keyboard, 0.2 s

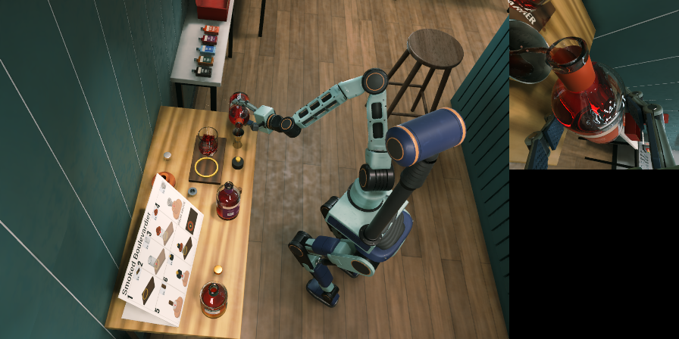R 40 1385 1191, -70 41 59, -32 -91 25, 85. Base. Camera 2330, 6 84 54, 100 -7 0

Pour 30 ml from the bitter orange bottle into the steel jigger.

> x10
